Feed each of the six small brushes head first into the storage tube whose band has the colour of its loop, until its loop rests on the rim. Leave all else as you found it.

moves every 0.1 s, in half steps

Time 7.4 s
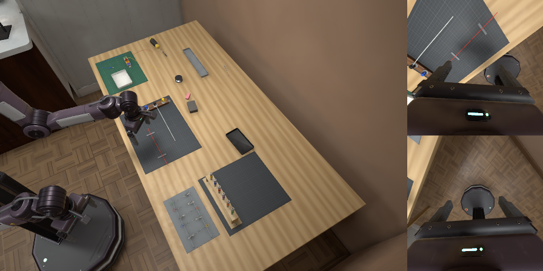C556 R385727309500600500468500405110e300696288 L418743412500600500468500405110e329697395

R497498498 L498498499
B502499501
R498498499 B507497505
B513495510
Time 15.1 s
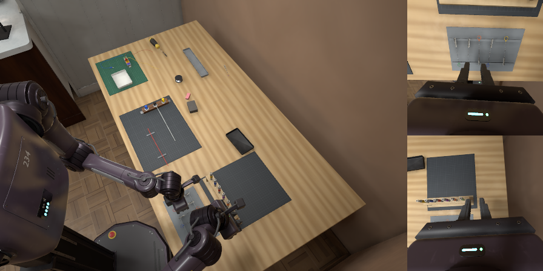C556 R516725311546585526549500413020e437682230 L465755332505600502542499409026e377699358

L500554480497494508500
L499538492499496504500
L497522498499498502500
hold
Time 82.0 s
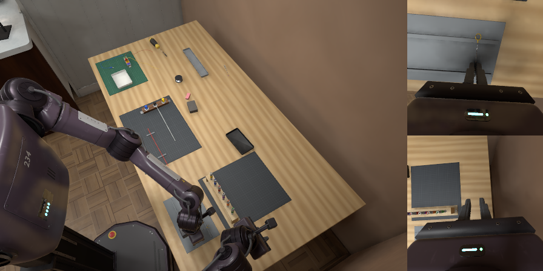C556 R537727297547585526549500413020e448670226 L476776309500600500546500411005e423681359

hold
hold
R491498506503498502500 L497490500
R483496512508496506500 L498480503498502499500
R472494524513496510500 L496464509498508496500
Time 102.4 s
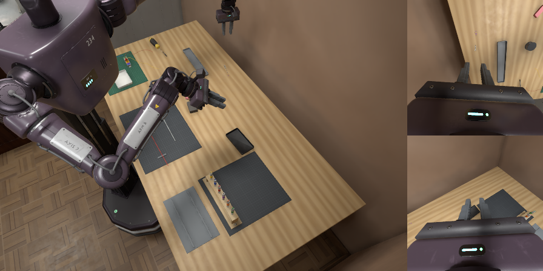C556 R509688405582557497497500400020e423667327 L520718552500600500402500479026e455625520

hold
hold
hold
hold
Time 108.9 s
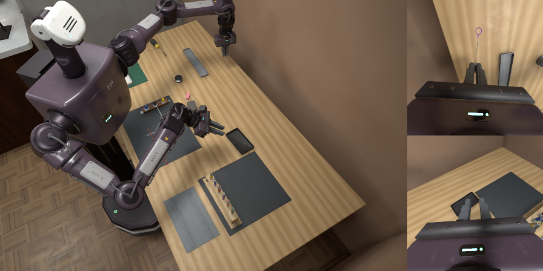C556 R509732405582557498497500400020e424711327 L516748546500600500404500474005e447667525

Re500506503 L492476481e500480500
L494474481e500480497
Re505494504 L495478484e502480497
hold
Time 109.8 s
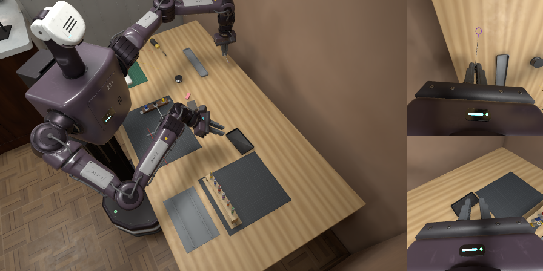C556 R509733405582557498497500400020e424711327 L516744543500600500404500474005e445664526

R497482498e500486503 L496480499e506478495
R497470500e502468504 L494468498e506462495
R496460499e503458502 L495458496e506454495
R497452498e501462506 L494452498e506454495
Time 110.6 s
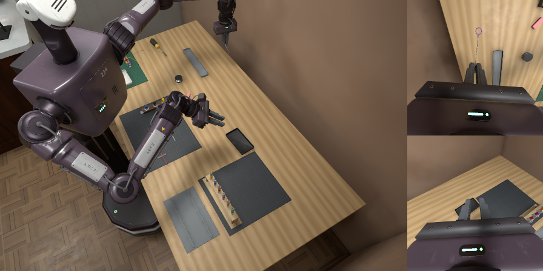C556 R509715405582557498497500400020e423698328 L516726543500600500404500474005e445648526

R498460499e502460504 L495460496e506458495
R498458499e502458504 L495458496e505456496
R496458499e503456502 L494458498e506454495
R496458499e503456502 L494456498e506454495
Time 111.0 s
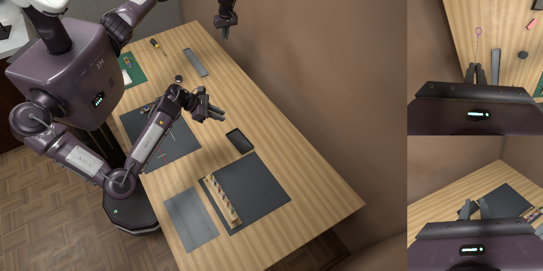C556 R509707405582557498497500400020e423689328 L516718543500600500404500474005e445640526

R497458498e503458502 L494456498e506454495
R497460498e502460504 L494458498e508456496
R497458498e502460504 L496458499e508454496
R498458499e502458504 L496458499e508454496
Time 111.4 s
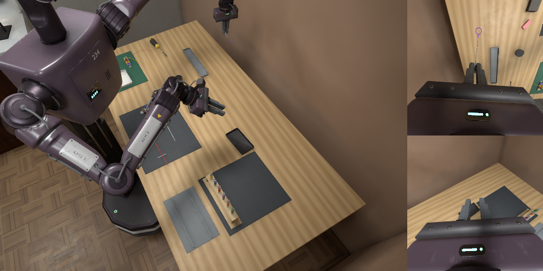C556 R509697405582557498497500400020e423680327 L516708543500600500404500474005e445631526

R498456499e502456504 L494454498e506452495
R496458499e505456504 L492456497e505452496
R496462499e504456501 L494460498e508456496
R496472499e506456499 L494472498e509458494
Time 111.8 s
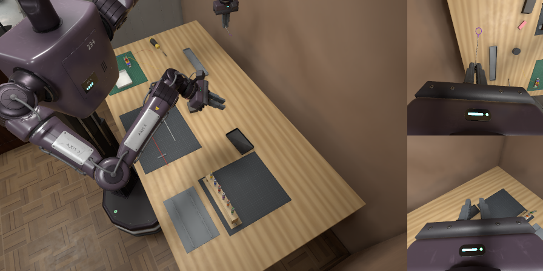C556 R508689405582557498497500400020e423670327 L516700543500600500404500474005e445621526

R497486498e504472501 L494484498
L497492498
hold
hold
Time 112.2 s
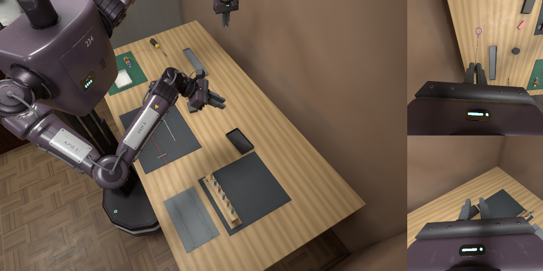C556 R509688405582557498497500400020e423667327 L516699543500600500404500474005e445619526

hold
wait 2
L495498496
L499500492500502500500
L502502487498504499500
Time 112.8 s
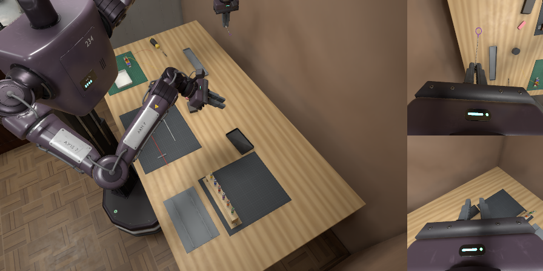C556 R508688405582557498497500400020e423667327 L516699542500600500403500474005e446618525

L505506484496502499500
L508510479496502499500
L513512472494504498500
L515518464492506497500e522502487
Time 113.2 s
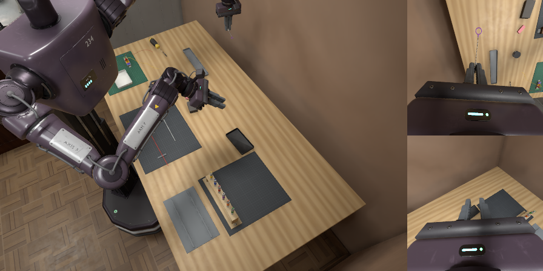C556 R509688405582557498497500400020e423667327 L520702538500600496403499477005e448617524

L518522453491506496500e524508485
L518528443490508497500e524504485
L518532433488508496500e525508484
L519538419485508496500e525512484
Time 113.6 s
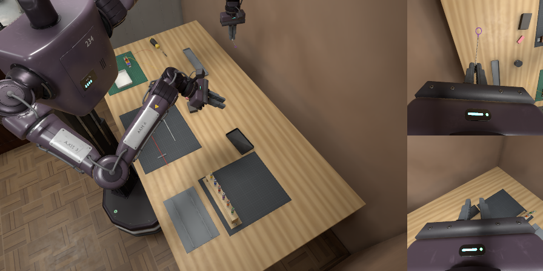C556 R509688405582557498497500400020e423666327 L524708528502599490402500482005e452619522

L514544405482508497500e524516485
L508548390482508497500e520520487
L498550380481506496500e510524493
L488550370478504496500e506526495
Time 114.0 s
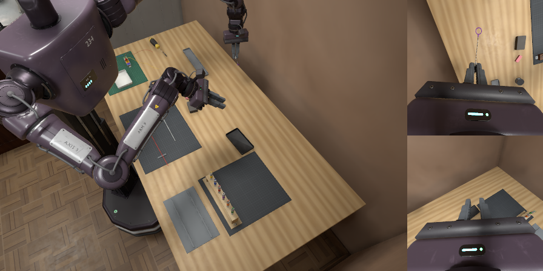C556 R509688405582557498497500400020e423667327 L527719506502597477401499488005e455623520

L476546366480502497500e505526496
L466540366480502497500e501526498
L457534367481500496500e494522501
L451528370481498496500e493526502
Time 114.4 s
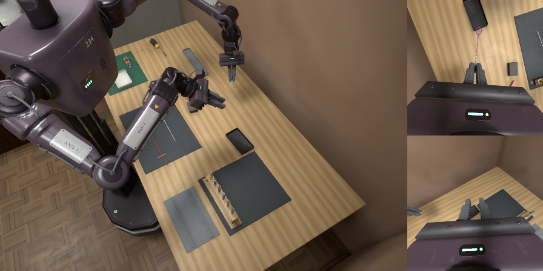C556 R509688405582557498497500400020e423667327 L520730473504592461401500490005e454628520

L444520375482496497500e490524503
L440514384482494497500e493520502
L439506391482494497500e494520501
L442498401484494498500e494518501
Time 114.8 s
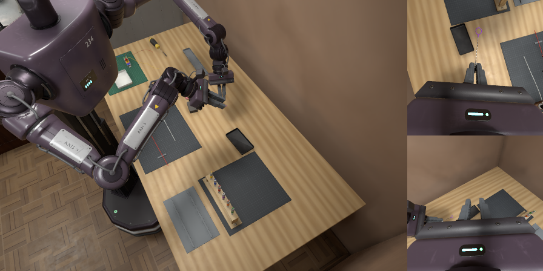C556 R509688405582557498497500400020e423667327 L510734450507587450401500487005e452633521

L442494411487494498500e494518501
L446490422490492497500
L451486433490494497500
L456484442490494497500
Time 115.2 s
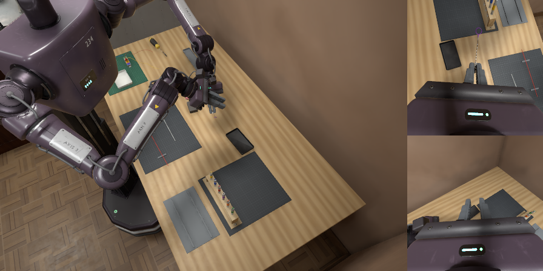C556 R509688405582557498497500400020e424667327 L497732429511581442402500481005e451635521

L462486454491496498500e496516499
L471488465496496499500
L478492476497498500500
L486494485498498499500
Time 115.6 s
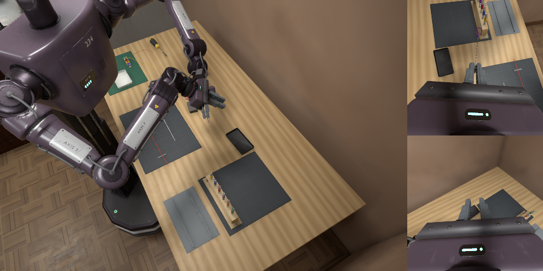C556 R509688405582557498497500400020e424667327 L491730422513578439402500478005e450638521

L493496492498500499500
hold
hold
hold
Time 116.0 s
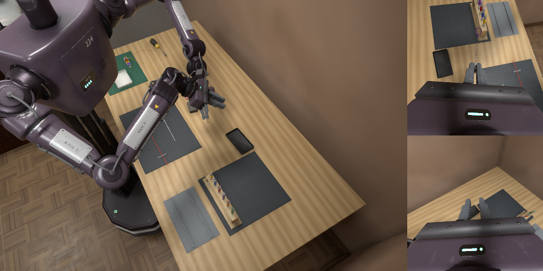C556 R509688405582557498497500400020e424667327 L490730421514578438402500478005e450638521

hold
hold
L497500500
L499500502
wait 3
B500498501
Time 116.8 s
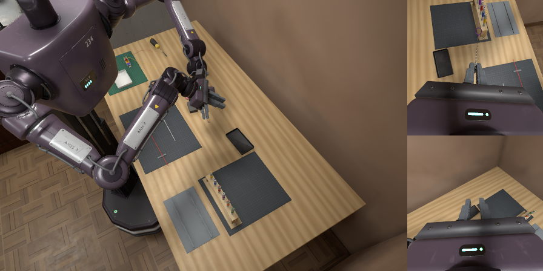C556 R509688405582557498497500400020e424667327 L490730421514578438402500478005e450638521

B500493504
B501485509
B502476515
B502467520
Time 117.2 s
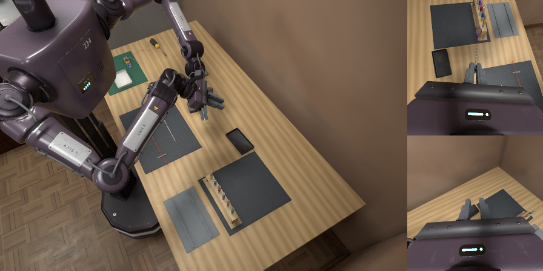C556 R507688404582557500500500400020e424667322 L488730419515577439403500475005e445638518

B502460524
B503453528
B504447531
B505442535
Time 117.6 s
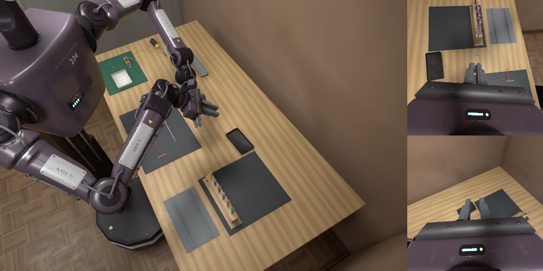C556 R501688395582557507508500400020e426667307 L481730408521578440405500467005e431638504

B505438537
B505435539
B506433540
B506432541
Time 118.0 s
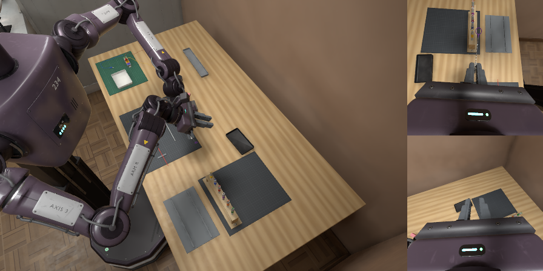C556 R496688384581557515518500402020e431667287 L475730396527578443409500458005e412638482

R498498499 B506432541
B506432541
B506435540
B505439537
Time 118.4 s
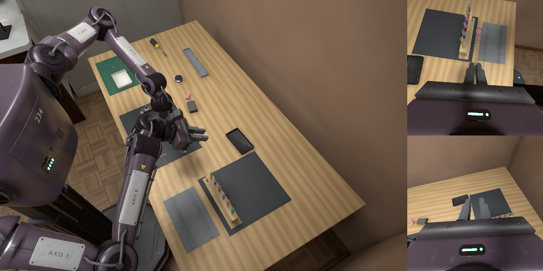C556 R491688371578557525531500405020e439667267 L469730379534578447416500446005e395638458

B504442534
B504447531
B503454528
B503461524
